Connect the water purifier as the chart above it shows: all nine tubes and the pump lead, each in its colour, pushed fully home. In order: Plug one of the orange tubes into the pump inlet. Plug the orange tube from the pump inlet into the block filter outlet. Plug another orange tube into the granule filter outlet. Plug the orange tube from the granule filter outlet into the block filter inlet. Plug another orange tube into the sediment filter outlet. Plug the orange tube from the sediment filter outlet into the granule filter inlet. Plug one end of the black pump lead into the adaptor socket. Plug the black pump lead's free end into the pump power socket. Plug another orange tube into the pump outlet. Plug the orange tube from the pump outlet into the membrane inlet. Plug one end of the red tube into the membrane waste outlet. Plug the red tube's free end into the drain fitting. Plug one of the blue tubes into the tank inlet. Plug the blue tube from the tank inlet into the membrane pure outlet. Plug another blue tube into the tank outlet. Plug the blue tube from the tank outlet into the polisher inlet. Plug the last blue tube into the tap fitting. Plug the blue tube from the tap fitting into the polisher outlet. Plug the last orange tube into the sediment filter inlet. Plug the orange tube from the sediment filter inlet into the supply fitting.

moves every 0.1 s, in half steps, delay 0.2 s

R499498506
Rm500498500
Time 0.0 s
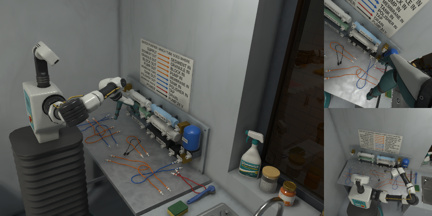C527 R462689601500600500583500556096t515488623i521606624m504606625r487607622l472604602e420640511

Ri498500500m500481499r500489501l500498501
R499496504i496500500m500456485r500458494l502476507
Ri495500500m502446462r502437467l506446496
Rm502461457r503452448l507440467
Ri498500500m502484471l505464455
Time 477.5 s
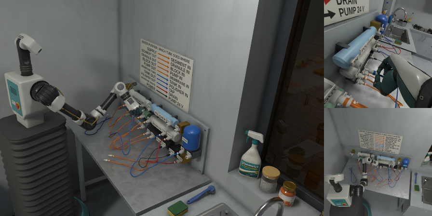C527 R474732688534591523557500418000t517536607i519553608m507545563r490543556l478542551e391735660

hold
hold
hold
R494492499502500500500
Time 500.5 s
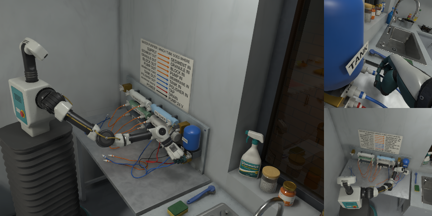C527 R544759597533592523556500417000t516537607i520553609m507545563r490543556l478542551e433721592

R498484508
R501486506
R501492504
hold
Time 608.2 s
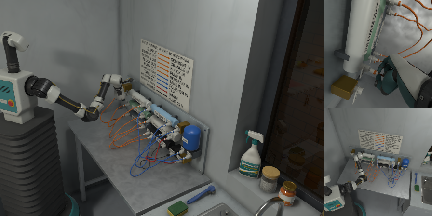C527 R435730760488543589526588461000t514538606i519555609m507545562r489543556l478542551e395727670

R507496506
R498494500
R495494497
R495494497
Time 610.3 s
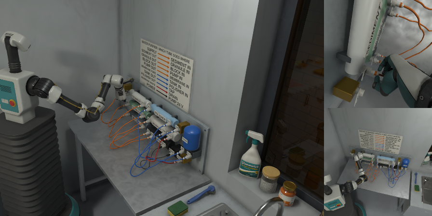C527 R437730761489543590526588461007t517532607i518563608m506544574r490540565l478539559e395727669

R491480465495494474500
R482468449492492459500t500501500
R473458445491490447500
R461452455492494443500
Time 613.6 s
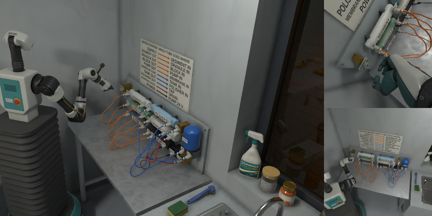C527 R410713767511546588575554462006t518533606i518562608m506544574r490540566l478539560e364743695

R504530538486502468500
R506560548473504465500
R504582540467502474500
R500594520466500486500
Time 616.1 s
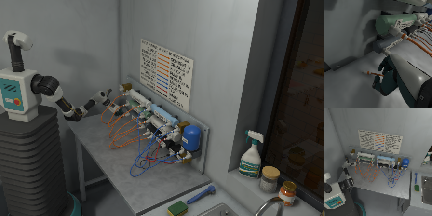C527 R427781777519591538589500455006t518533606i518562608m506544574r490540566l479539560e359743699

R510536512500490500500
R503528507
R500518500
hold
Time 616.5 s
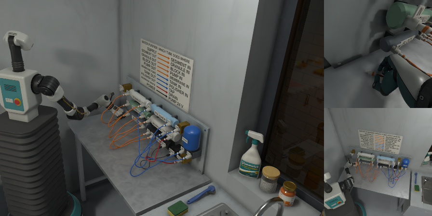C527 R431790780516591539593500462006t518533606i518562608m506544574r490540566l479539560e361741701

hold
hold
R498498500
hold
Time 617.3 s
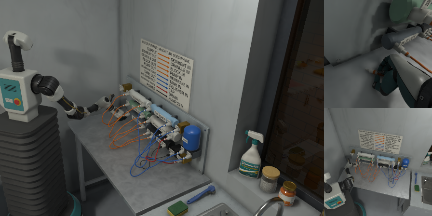C527 R431792780516591539593500462002t518534606i518560608m506544574r490540566l479539560e361741701

Ri500495500
Rt500497500i501495500
Rt500499499i500499499
Rt500504498i501496497m500500499r500500499l500500499
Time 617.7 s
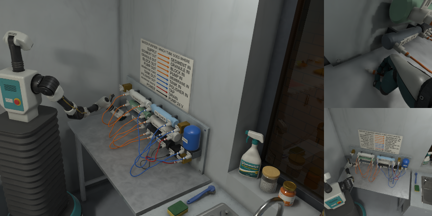C527 R431792780516591539593500462000t518536607i519555608m506544574r490540566l479539560e361741701

Rt500510496i501492495m500500497r500500497l501500497
Rt501510495i502491495
R496492499t500505497i501494497m500500497r500500497l501500497
R498486500t500504498i500496498m500500497r500500497
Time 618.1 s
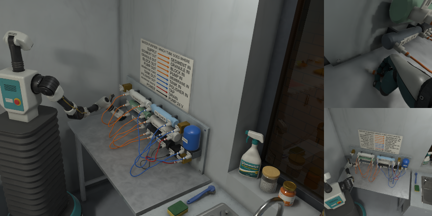C527 R431792780516591539593500462000t518537606i519553607m506544572r490540564l479539558e361741701

R498478500m500500497r500500497l500500498
R498470498i501496498m500500497r500500497l500500498
R498468498t500505498m500500497r500501497l500501498
R498468498m500500497r500501497l500501498
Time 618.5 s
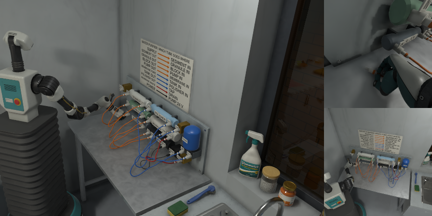C527 R431790780516591539593500462000t518536606i519553608m506544568r490540561l479539555e361741700

R498472500i501495498m500500497l500501498
R498478500m500500497r500501498l500501498
R498486500m500501498
Rr500501499l500501499
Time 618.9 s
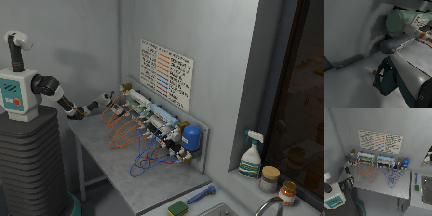C527 R431784780516591539593500462000t518536606i520553608m506544564r490541557l478541552e361741700

R498494498r499502499
hold
hold
hold
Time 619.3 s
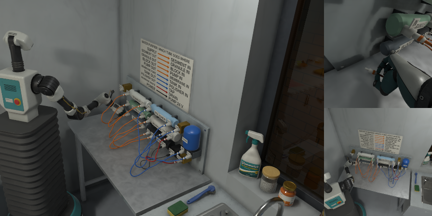C527 R431783780516591539593500462000t518536606i520553608m506545563r490542556l478542551e361741700

hold
R498496498
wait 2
R498496500
hold
R496494499502500500500
R477486493512502503500
R456478486523506509500
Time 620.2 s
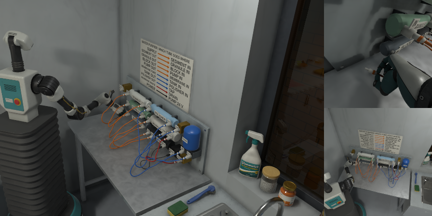C527 R431783780516591539593500462000t518536606i520553608m506545563r490543556l478542551e361741700

R437462480535512520500
R429446478545518528500t500506497i500494497
R431438479548520535500t500507496i500493496
R439434479546520541500t500509496i501492496
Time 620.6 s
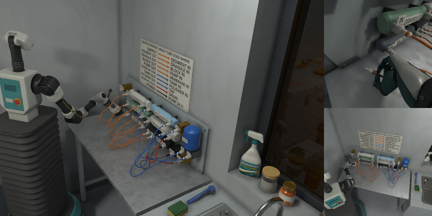C527 R421777778510583556589518458000t518536606i520553608m506545563r490543556l478542551e356748690

R449426481544518544500t501510495i502491495
R455416482541516548500t501511494i502490494
R465402484534512550500t501512493i502489493
R474394486528508551500
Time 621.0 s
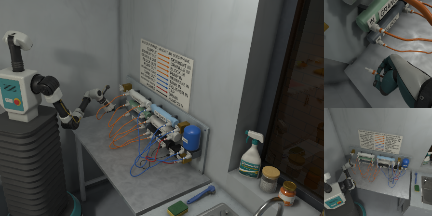C527 R408760774497557582568561459000t518537607i519553608m506545563r490543556l478542551e358751680

R497388497518510549500
R517392506506514546500
R530420513499514534500
R533454515497512522500
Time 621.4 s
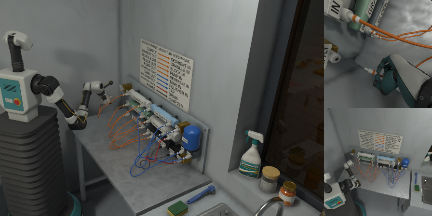C527 R406740773488543590542584465000t518537607i520553608m506545563r490543556l478542551e379743680

R527478516497506512500t501510494i501491494
R520490513t500507496i500494496m500500499
R510494508t500506497i501495497
R505494503
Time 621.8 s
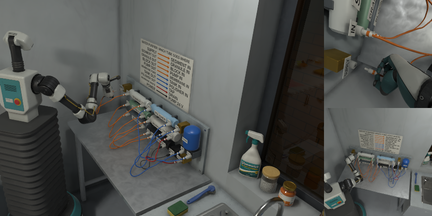C527 R412732776488543590526588461000t518537606i519553608m506545563r490543556l478542551e386736684

hold
hold
hold
hold
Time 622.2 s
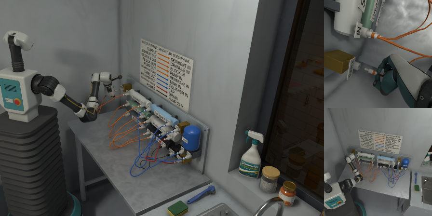C527 R413731777488543590527588462000t518536607i519553608m506545562r490543556l478542551e387736684

hold
hold
R500500508
R503500515
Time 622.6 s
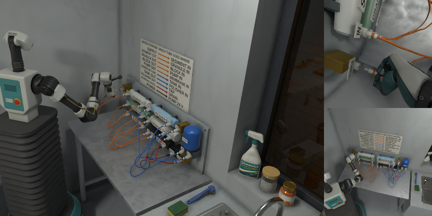C527 R413731777488543590527588462000t518536607i519553608m506545562r490543556l478542551e387736684

R507498514
R510496510500502500500
R511496506
R509494504
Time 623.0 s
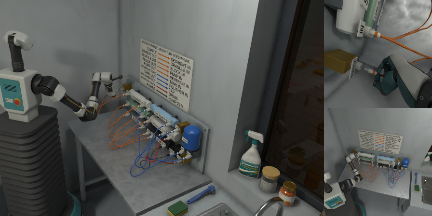C527 R415732780488543590527588461000t518536607i519553608m506545562r490543556l478542551e386735687

R507494504
R505494503
hold
hold
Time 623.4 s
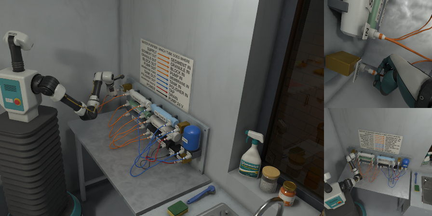C527 R418732781488543590526588461000t518536607i519553608m506545562r490543556l478542551e386734689

R500496500t501507496i501493496m500500501
Rt501507497i501494497
Rt501508496i502493496
Rt501509496i502492496
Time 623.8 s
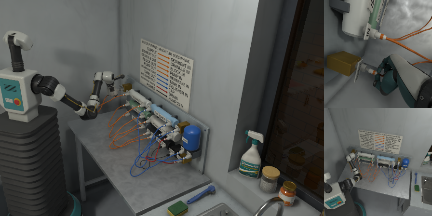C527 R418732781488543590526588461000t518536607i519553608m506545563r490543556l478542551e386734689

Rt501510495i501491495
Rt501511494i500490494
Rt501512493i500489492
hold
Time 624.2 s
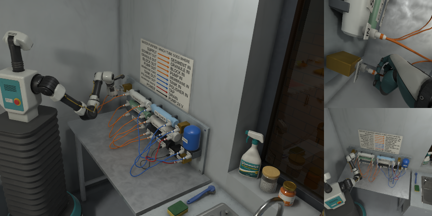C527 R417732781488543590526588461000t518537607i521553609m506545563r490543556l478542551e386734689

Ri502489493
hold
hold
hold
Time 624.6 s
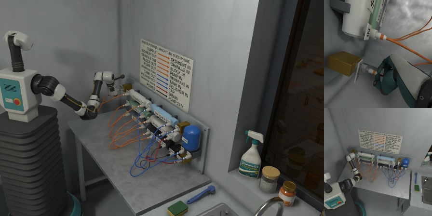C527 R418732781488543590526588461000t518537607i520553608m506545563r490543556l478542551e386734689

hold
R500494498
R503490497
R505488497
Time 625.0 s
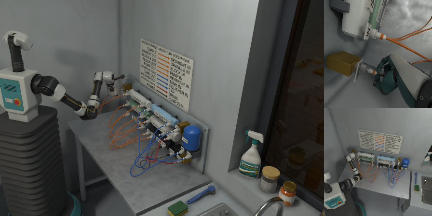C527 R418732781488543590526588461000t518537607i521553608m506545563r490543556l478542551e386734689

R505488497
R507490497
R508492502
R507494506
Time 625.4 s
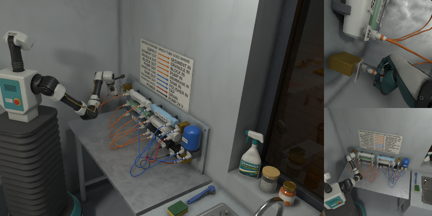C527 R418731781488543590526588461000t518537607i521553608m506545563r490543556l478542551e388733688

R508492510
R510490510
R514486511
R518486510
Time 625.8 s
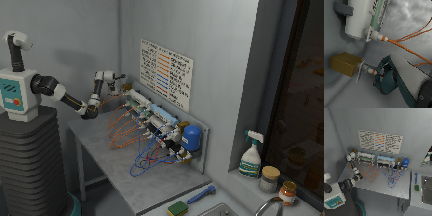C527 R419730781488543589526588461000t518537606i520554608m506545563r490543556l478542551e388732690

R523486509t501511494i501488493
R525488507
R527492506
R523498507
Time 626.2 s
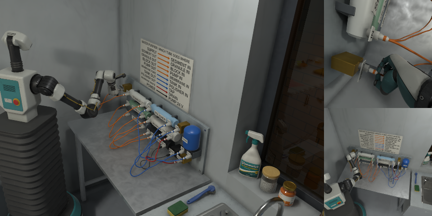C527 R420730782488543589526588461000t516539606i519555609m506545563r490543556l478542551e388731690

R519500508
R509500506
R500496502
R493496496
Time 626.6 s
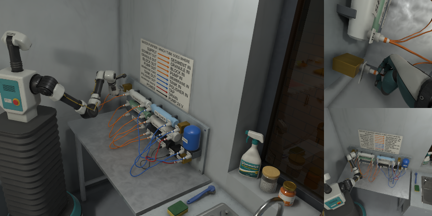C527 R421730782489543590526588461000t514539606i519555609m506545563r490543556l478542551e389731690

R491494496
hold
Rt504509495i503489493
R498494500t504510494i503488492
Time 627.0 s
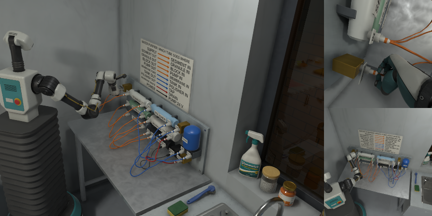C527 R421730782489543590526588461000t515538606i519554609m506545563r490543556l478542551e388732689

R502494500i503487492
R502494500t504509495i503489493
Rt504510495i503488493
Ri503487492
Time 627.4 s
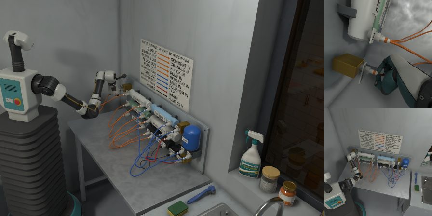C527 R421730782488543590526588461000t515538606i519554609m506545563r490543556l478542551e388732690

hold
hold
Rt503508495i502490493r500500501
Rt503500500i501500497m500499505r500498503l500500502
Rt502491500i499511498m500500506r500499505l501497505
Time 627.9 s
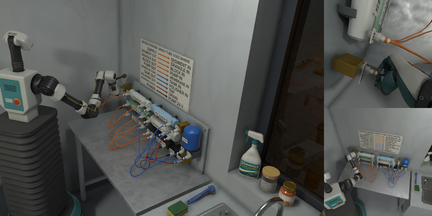C527 R421731782488543590526588461000t516538606i521555609m506545563r490543556l478542551e388732690

Rt500487501i497514499m500498508r500499505l501497507
Rt500487501i497513499m500499507r500499504
Rt500493501i498506500m500500505r500500502l500500504
Rt500498500i499501500r500500502
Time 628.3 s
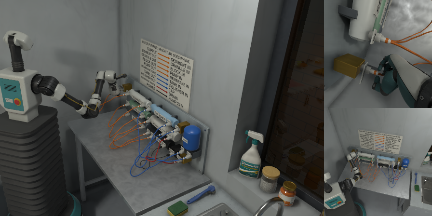C527 R422730782489543590526588461014t517526606i518568608m506543572r490541562l479539558e388731690

Rr500500502
R492488490501498494500r500500502
R488472473503494486500
R484454450503486476500r500499501
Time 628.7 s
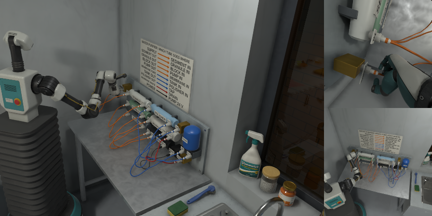C527 R421729782489543590528588462017t517524606i517570608m506544574r490541565l478539560e388732689

R483440429499474465500
R482438424492462459500
R482446433484454462500
R486456442479448467500
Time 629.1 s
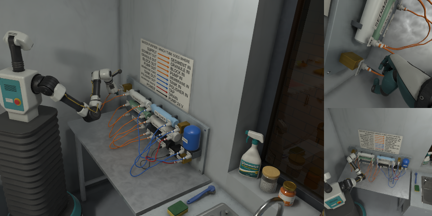C527 R418719768484547587553578468017t517524606i517570608m506544574r490540566l478539560e397729676

R489462448473446472500
R492466451471446475500
R492466453470446479500
R492470453470444485500
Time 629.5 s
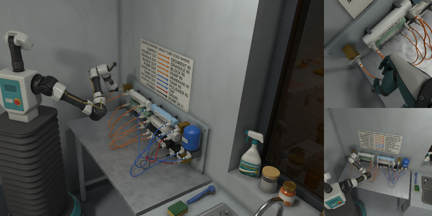C527 R415712755466566567579558482017t517524606i517570608m506544574r490540566l478539560e410715664

R494472454473442494500
R496472452473442500500
R496474452476442507500
R496478454480442516500
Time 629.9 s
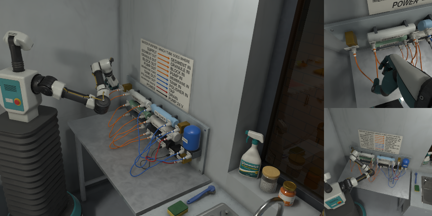C527 R413707742447580528585552509017t517524606i517570608m506544574r490540566l478539560e418698656

R498480454485442523500
R500484455489444530500
R501488457494448538500
R503494458499454541500
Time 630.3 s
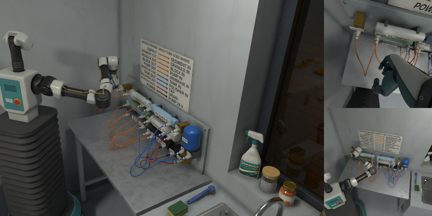C527 R413703732430572498567566532017t517524606i517570608m506544574r490540566l478539560e420687651

R503500460503460544500
R505510466504472538500
R509522475499486531500
R511526486498498520500
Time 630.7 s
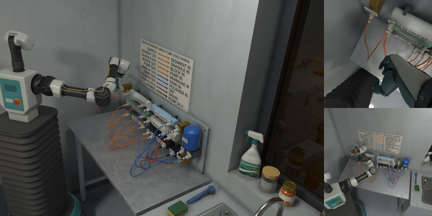C527 R414703723416548476533581548017t517524606i517570608m506544574r490540566l478539560e420684649

R507520495497502512500
R502510500497504505500
hold
hold
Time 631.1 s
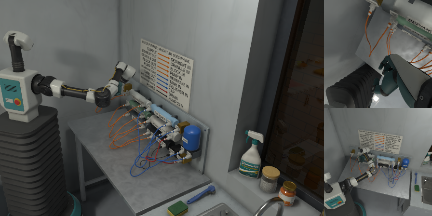C527 R416707721411538475523585547017t517524606i517570608m506544574r490540566l478539560e420686649

R498498500
hold
hold
hold
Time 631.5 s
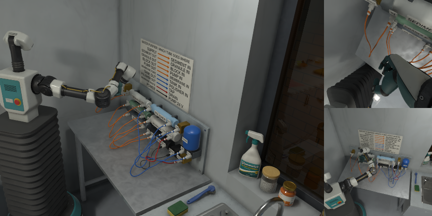C527 R416708721411538476524585546017t517524606i517570608m506544574r490540566l478539560e420686649

hold
hold
hold
hold
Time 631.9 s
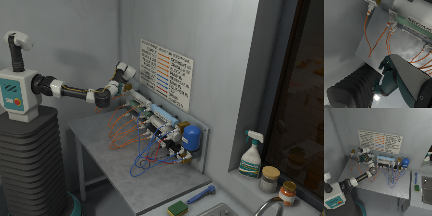C527 R416708721411538476524585546017t517524606i517570608m506544574r490540566l478539560e420686649

done
